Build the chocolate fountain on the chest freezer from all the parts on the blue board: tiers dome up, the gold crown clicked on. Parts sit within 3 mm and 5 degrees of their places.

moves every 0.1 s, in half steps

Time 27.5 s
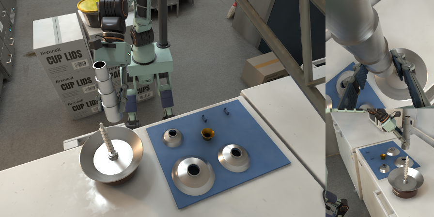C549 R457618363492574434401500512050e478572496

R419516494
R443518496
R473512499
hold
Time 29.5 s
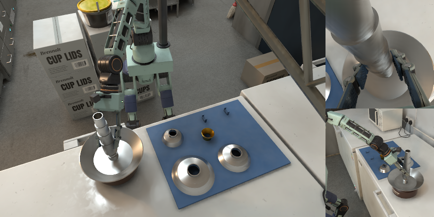C549 R446669362492574433401500512050e474576485

R501544503
R499532502
R499526502
R502526501
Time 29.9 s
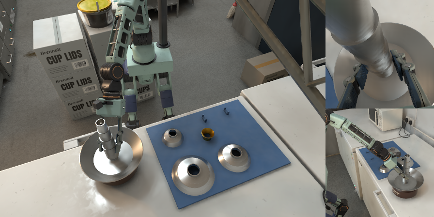C549 R446677362492574433401500512050e471578482

R502524501
R499522502
R500512500
hold
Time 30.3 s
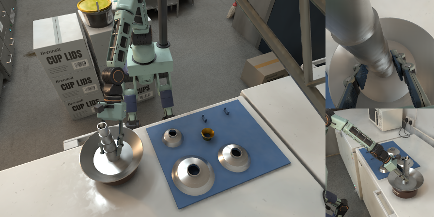C549 R446681362492574433401500512050e469579480

hold
R500500500500500500527
hold
hold
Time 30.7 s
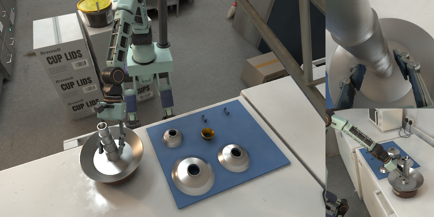C549 R446680362492574433401500512069e469579480

hold
hold
hold
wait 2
R504492523
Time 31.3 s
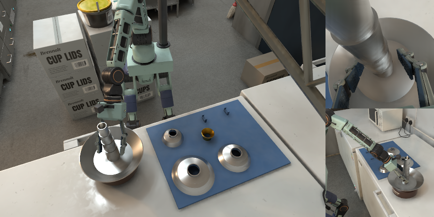C549 R446680362492574433401500512077e469579480

R507484549
R514474571
R523472579
R550476564502494501500
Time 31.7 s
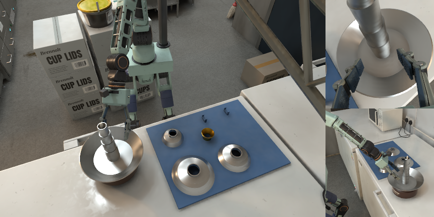C549 R451675378492574433401500511077e470573493

R577486535503486499503
R591498504503484499500
R595504484503484499500
R603506474502482501500
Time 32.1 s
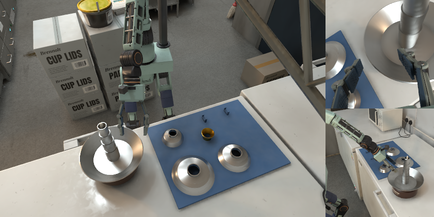C549 R471674378501575434400500499080e475571497

R603504474502482501500
R600504475503482499500
R600504475503482499500
R598506476500480500500
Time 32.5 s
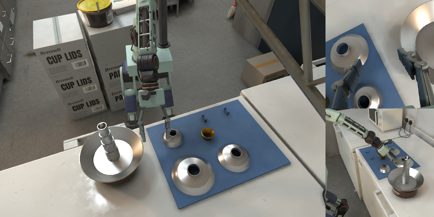C549 R493675373509576436401500486080e482574492

R600506475500478500503e526518473
R599510472503476499500
R598516467503476499500
R588528459
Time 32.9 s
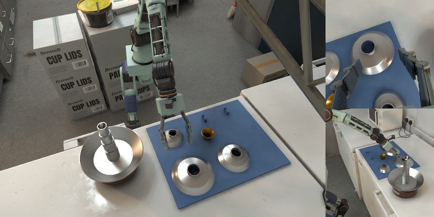C549 R514678366519577439405500470083e488579485

R578536458498496499500
R554538463498498499500
R526534469
R508520481
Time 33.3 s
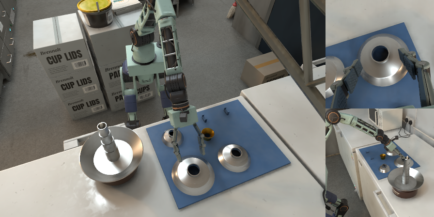C549 R524687358520577439405500469083e496587476

hold
hold
R498500499
R500504496500500500495
